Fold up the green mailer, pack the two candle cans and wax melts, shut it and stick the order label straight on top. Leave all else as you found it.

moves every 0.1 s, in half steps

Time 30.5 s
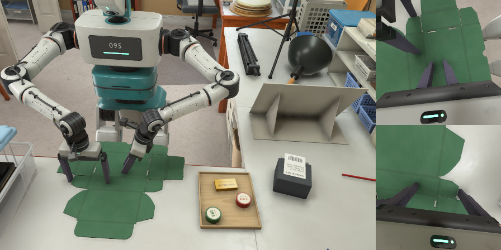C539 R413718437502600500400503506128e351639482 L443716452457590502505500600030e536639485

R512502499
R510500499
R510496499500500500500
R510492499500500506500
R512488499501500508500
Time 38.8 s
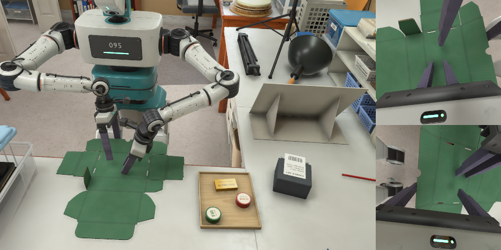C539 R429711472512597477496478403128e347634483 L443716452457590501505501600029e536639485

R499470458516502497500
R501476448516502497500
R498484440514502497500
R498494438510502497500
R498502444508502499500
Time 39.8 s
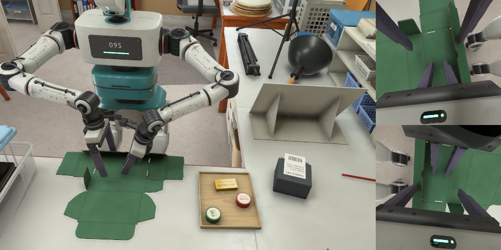C539 R428709452514599497495497400128e350635482 L443716452457590502505500600029e536639485

R499510492498500500500
hold
R500508494
hold
hold
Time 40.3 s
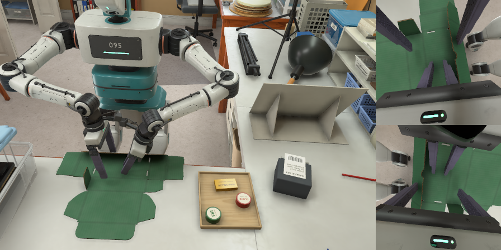C539 R428709452514599497495498400128e350635482 L443716452457590502505501600029e536639485

R489484523494502500486e476480506
R477462552494500500466
R464456568496500500500
R459462573500500496460
R451472573503500490460
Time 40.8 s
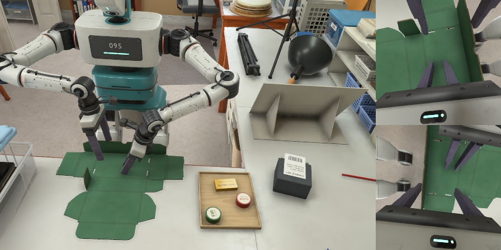C539 R422701465515599494495495400094e338630486 L443716452457590502505500600030e536639485

R443480574507500486460
R441488574507498486460
R443498576507498490460
R451516571506500496475e439506556
R458536561502500500494e455512547
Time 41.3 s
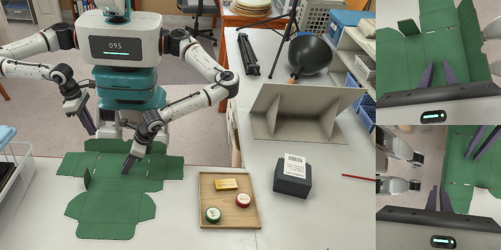C539 R407699485526597498494499400011e316632502 L443716452457590502505500600030e536639485

R474562534e474526530
R488580507502500500500
R496556496
R498520498
hold
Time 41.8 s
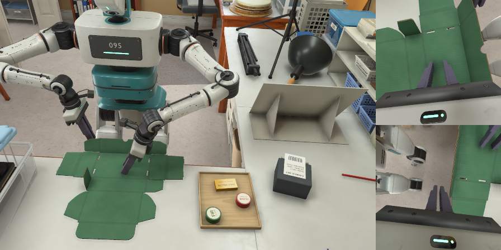C539 R403712489526597498495500400008e313638506 L443716452457590502505500600030e536639485

hold
R497500456500498500526
R495500416500494500540
R501500426502496500540
R507500453500500500540
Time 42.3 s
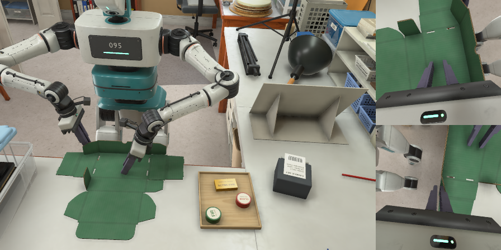C539 R403712477526597500497501400008e316637503 L443716452457590502505500600030e536639485

R518500471498500500540
R529502476498500500540
R541502483500500500540
R543500489500500500526e538498467
R544500495
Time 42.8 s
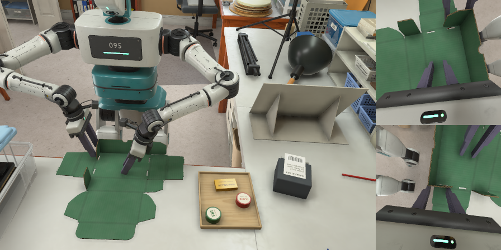C539 R412712472525597500497500400055e323638496 L443716452457590502506500600030e536639485

R544500499500500498492
R546500505
R545500509498502498464
R527502510
R513502509500500500460
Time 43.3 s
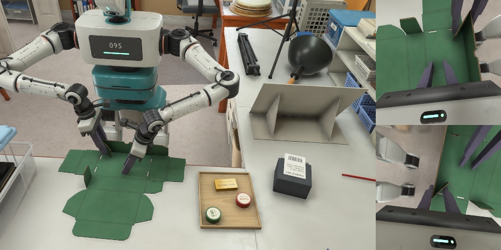C539 R421712475525597499497500400023e331639491 L443716452458591502506500600030e536639485

R507502508502500498490
R504502500500500498493
R502502500
hold
hold
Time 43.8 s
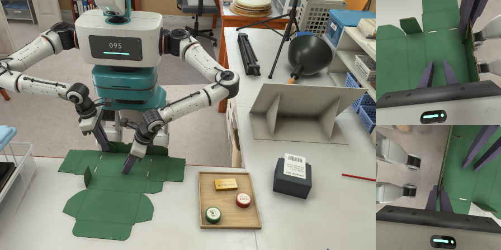C539 R422712476526597500497500400009e331639491 L443716452458591502506500600030e536639485

hold
hold
R498502496500500500497 L498520504
hold
hold
R500502496498498500514
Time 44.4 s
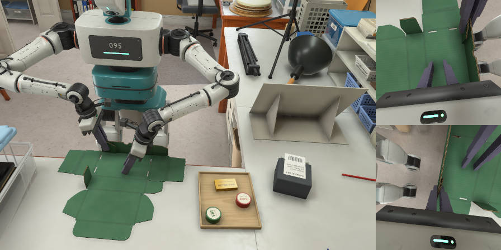C539 R422712476526597500496501400008e331639491 L443716452458591502505500600030e536639485

hold
hold
hold
hold
hold
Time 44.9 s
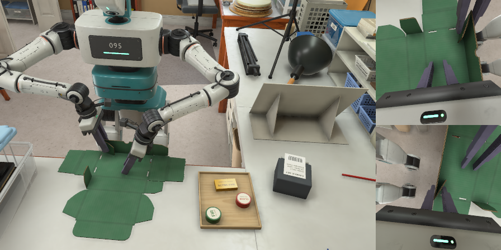C539 R422712476526597499496500400022e331639491 L443716452458591502505500600030e536639485

R498484498
R496452498
R496428498
R496422498502500500503
R507444482502500496504e498468498
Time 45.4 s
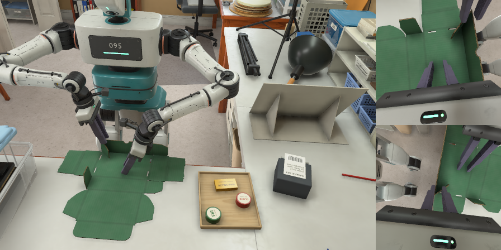C539 R421701476526597499497499400022e330633491 L443716452458591502505500600030e536639485

R527484452501500488500
R544510431501500482503 L508500505
R547516425501498480500 L524466506502496500500
R544526435499500484500 L541436513500494498497
R537542453497500488500 L554434537500498494500
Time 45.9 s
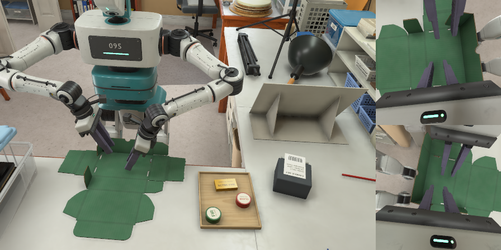C539 R431699459539592500497501400029e335637488 L448709453458591501503500600030e541635488

R528562468497500492500 L562446552499500490495
R521578481 L562452556499500488500
R514570493 L562462560501500488495
R506546500e506518502 L562478566501500490500
R500528500e500506502 L561492574501502490494
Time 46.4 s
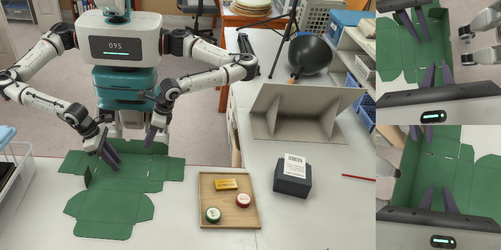C539 R436715455542591499497500400029e340646487 L465698469467594500502501600020e555629502

R500522500 L559500578501502490500
R500522500 L555510571501500490496
L548526557501500492500
L532550536
L515578513
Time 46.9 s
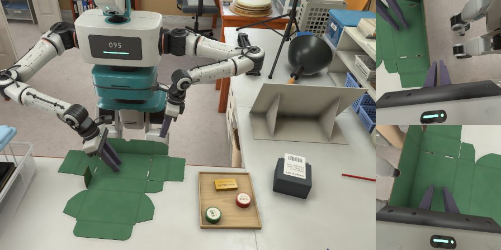C539 R436716455543590499497500400029e340646488 L478703486473596500503501600010e563630517

L506570498502500498500e493516488
L502534496e495502488
hold
hold
L500502498
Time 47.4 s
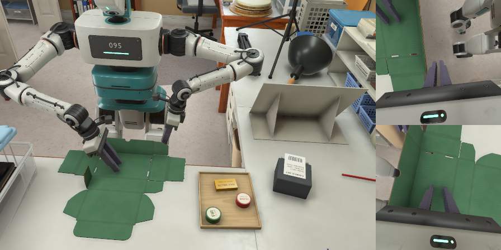C539 R436716455543590499497500400029e340646488 L478712486474597500503500600010e563631516

L502502474500504500524
L508502431502508500500
L505500420502508500540
L498500442500504500532
L486500465498500500515
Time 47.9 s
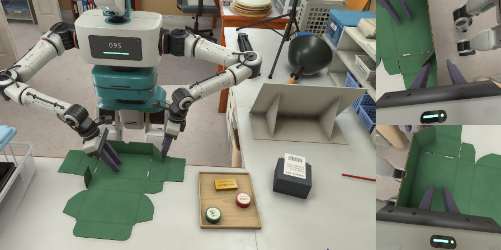C539 R436716454543590499497500400029e340646487 L479712473474597503508499600053e559632509

L474500476
L465502482
L457502491
L454502497500500500497
L456502503
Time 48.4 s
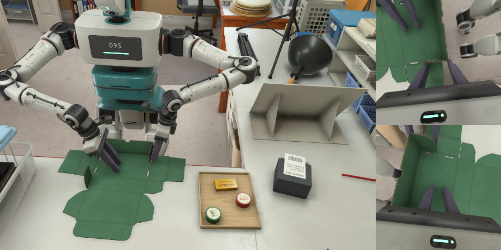C539 R436716454543590499497500400029e340646487 L469712470475597502507500600058e553633500

L458500507500500502482e478496473
L455500511
L463502512500500502479
L483502513
L493502509498500500490
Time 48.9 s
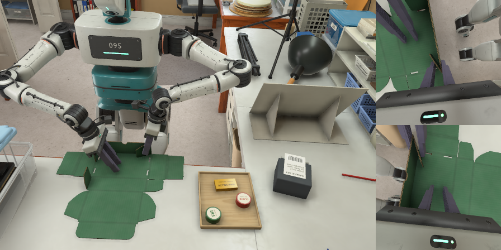C539 R436716454542591499498500400029e340646487 L461712473474597502508500600020e548633494

L496502506500500500490
L500502502
L502502500500500502497
hold
hold
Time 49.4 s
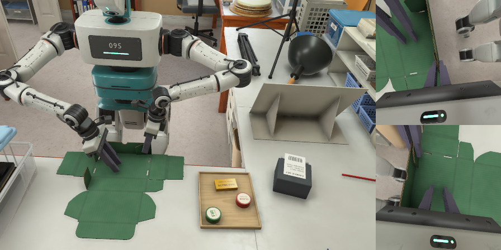C539 R436716454542591499497500400029e340646487 L460712474474597501507501600008e548633495

hold
L502500500502502500500
hold
hold
L500500500502502500514
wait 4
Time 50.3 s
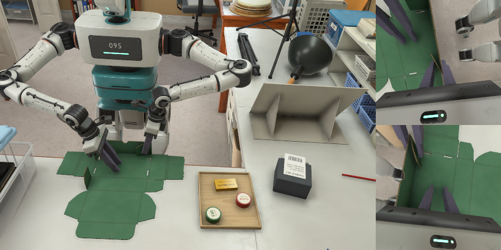C539 R436716454542591498497500400029e340646487 L460712474474597502507500600022e548633495

L500502498
L500496498
L502468498
L504438498500500500503
L506424498
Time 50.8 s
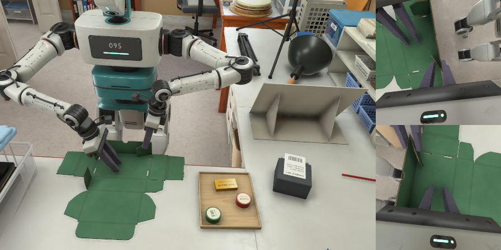C539 R436716454542591498497500400029e340646487 L461703474474597501507500600022e549630495

L506430494502498500517
R500522504 L513458477504486500500
L518488461508472497540
L521502455510466495529e498492496
L521504453510466495523e496492494
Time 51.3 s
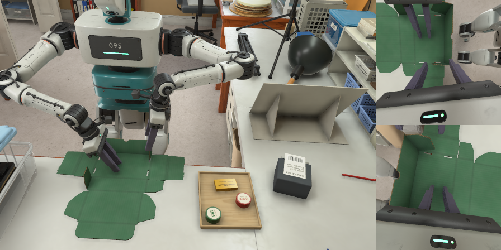C539 R436716454543590498497500400029e340646488 L465695466476597502486495599078e550626496

L521502453508464497500e494498494
L521504455508464497510e494498494
L521504455508466495500
L519502455508466495505
L513504457506464496500
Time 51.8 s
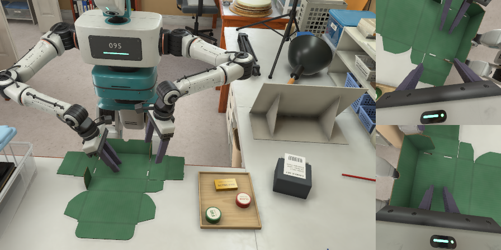C539 R436716454543590498497499400029e340646488 L470695454479598502454489588098e548625494

L510510463506464496506
L502514470506466496500
L496516474506466496505
L494516476504464494500
L494516476504464494506
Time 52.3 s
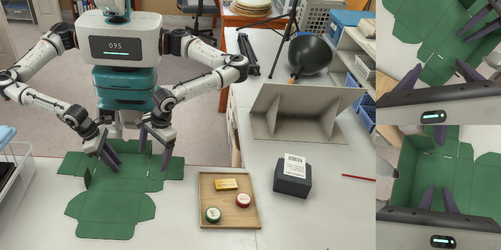C539 R436716454543590498497499400029e340646488 L470699447483599500427488567115e543626490

L494516474504466496500
L494516476504466496505e479496483
L494516476504464496500e479496483
L494516476504464496506e475498482
L496518476506466494500
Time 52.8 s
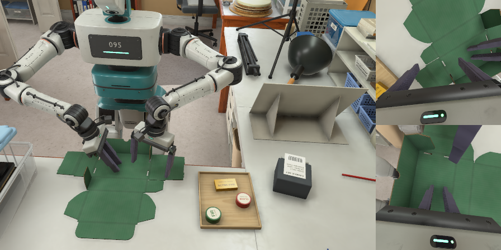C539 R436716454543590498497499400029e340646488 L468703440488599500408489538126e537625485

L494516476504466494500
L494514476504464496500
L495520478504466496500
L493540480503474492500
L493554482501484490500
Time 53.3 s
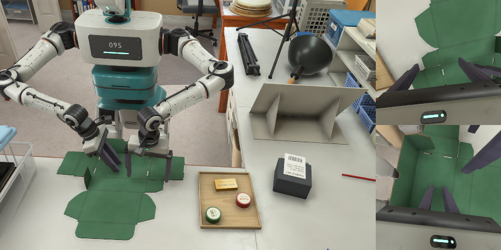C539 R436716454543590498497499400029e340646488 L467711435495600501401495510126e529628480

L497538488500492494500
hold
hold
L500502498
hold
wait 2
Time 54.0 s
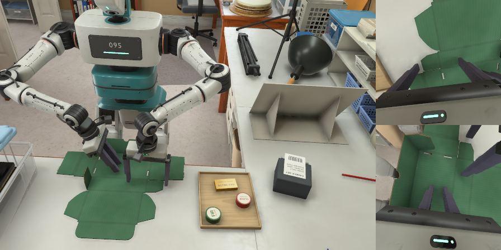C539 R436716454543590498497499400029e340646488 L466714434497600500400497508126e527630478

L500502496
hold
hold
hold
L500510500500498500500
L500518502500496500500
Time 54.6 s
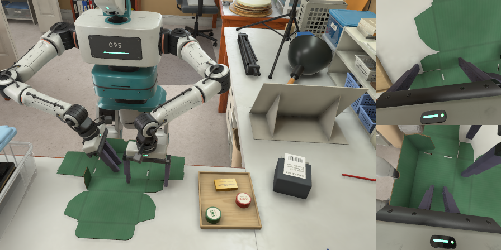C539 R436716454543590498497499400029e340646488 L466715434497600500400497507126e526630478

L498522502500496500500
L498520500500496500500
L492514501
L488506499
L488504501
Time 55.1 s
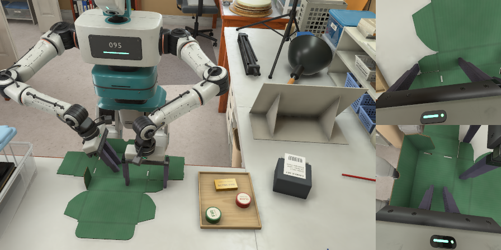C539 R436716454543590498497499400029e340646488 L465718434498600500400498504127e525632478

L492502501
L494498500502500498500
L494494500502500494500
L492490501499500492500e481482491
L492488499499500492500
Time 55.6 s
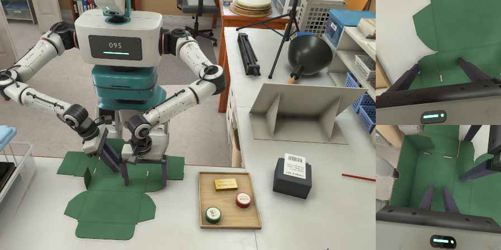C539 R436716454543590498497499400029e340646488 L465716434504600499400504504127e522630476

L490486501499500492500
L488488501499500492500
L490494501
L494498500
L504498500501500512500
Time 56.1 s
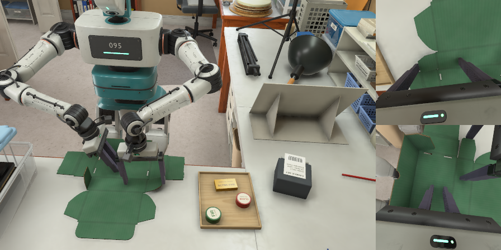C539 R436716454543590498497500400029e340646488 L464714434509600499400509504127e518628475

L514500499501500520500
L514514499501500518500
L504530498503500512500
L494524498502500506500
L488506499500500502500
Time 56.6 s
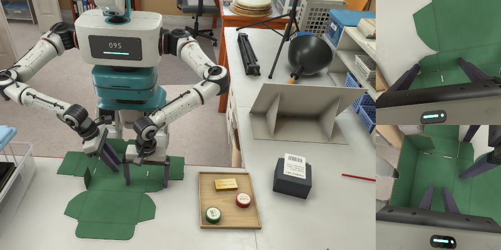C539 R436716454543590498497499400029e340646488 L466718434497600500400497504126e525631478

L488490499
L492480499
L486468499500500506500
L478462499501500510495
L472460500501502514500
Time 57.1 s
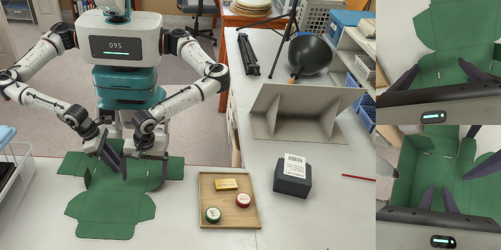C539 R436716454542591498497499400029e340646488 L463710434494600500400494504127e526629478

L466460500501502520485
L460466501501500522500
L456478503501500520487e508498503
L456490501501500518500
L460502501501500516490
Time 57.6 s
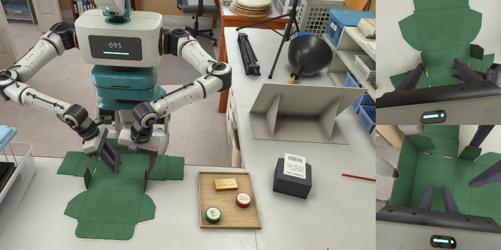C539 R436716454543590498497499400029e340646488 L452703435477597501403477504091e527628479

L464518500501500512500
L470528498501500510490
L478536499501500508500
L486536499500500506496
L494534498500500504500
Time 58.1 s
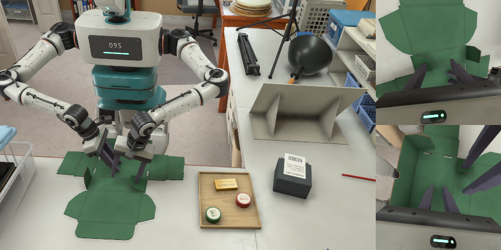C539 R436716454543590498497499400029e340646488 L445711435470595501405470504076e525634478

L500526498
L502514498
L502508498
hold
hold
L518488493507502491495
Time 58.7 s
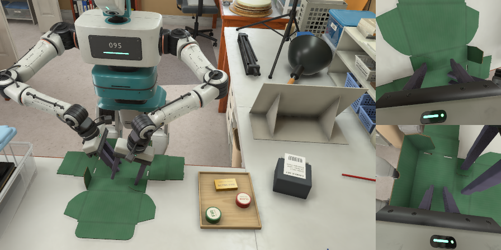C539 R436716454543590498497499400029e340646488 L445713435469595501405469504075e525636478

L533470488515504483477e473468486
L549472481519504479500
L561488480520506475460
L561502482522504473460
L555510484520502475460
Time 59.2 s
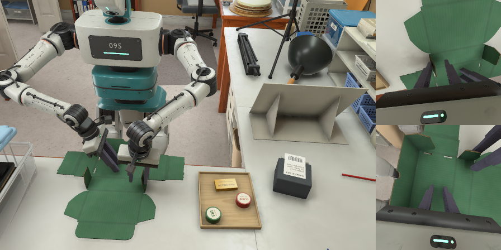C539 R436716454543590498497499400029e340646488 L460708430492597521400491504036e514631474

L542520491519502479474
L528526498513502485500
L514518499507500491500
L506508498502500496500
hold
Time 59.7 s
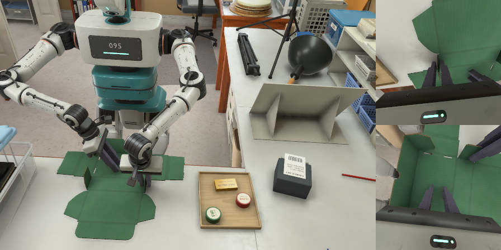C539 R436716454543590498497499400029e340646488 L465712430501596529400500504014e505634472

L500502498500500500486
hold
hold
hold
L502496500484500499500
L502492504470500500500
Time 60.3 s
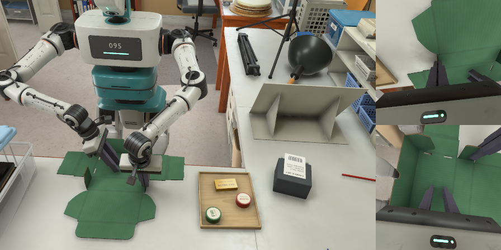C539 R436716454543590498497500400029e340646488 L465712430501597525400500504002e509632472

L502490506464500502500e582464521
L504490506466500502500
L503492508466500500500
L503492508464500500500
L503494510464500502500
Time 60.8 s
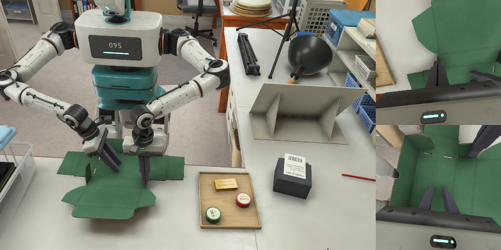C539 R436716454543590498497499400029e340646488 L465708433500600491400501504002e527625479

L503494510466500502500
L503496510466500500500
L503496512466500500500
L503498512466500502500
L503498512466500502500e521504513
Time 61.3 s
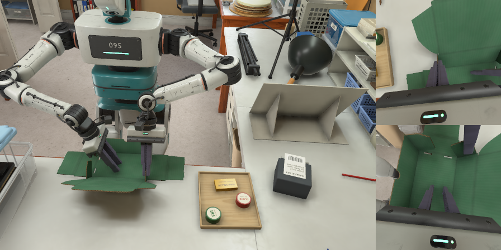C539 R436716454543590498497499400029e340646488 L465706437498590457400500504002e536625484

L503500512468500500500
L503500512468500500500
L503502512468500500500
L503504512466500502500
L503504512466500502500e494540498
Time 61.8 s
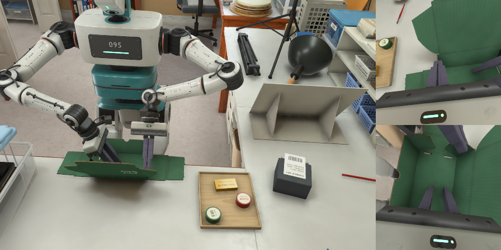C539 R436716454543590498497499400029e340646488 L466706441497571430400500504002e538632486

L503504512468500500500e486542495
L503506512468498500500e482548493
L501506512470498502500e482544493
L500504506482500501500
hold
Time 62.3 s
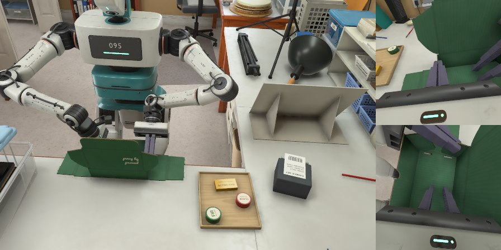C539 R436716454543590498497499400029e340646488 L466706444496548412400500504002e534643484

hold
hold
R500508506488502503500 L500504500
R503490508476504504522
R499464520476502502500
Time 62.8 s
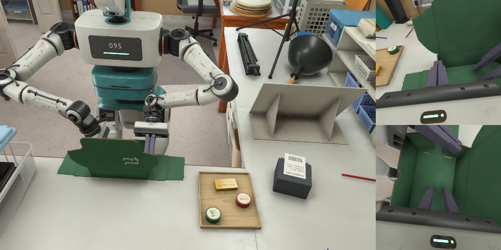C539 R436715455541590490496491401029e338645488 L466706444496548413400500505002e534642484

R492440533480502503540
R477438542489502509540
R465446548495502516540
R455456553502504524540e498446494
R449466553506506530540
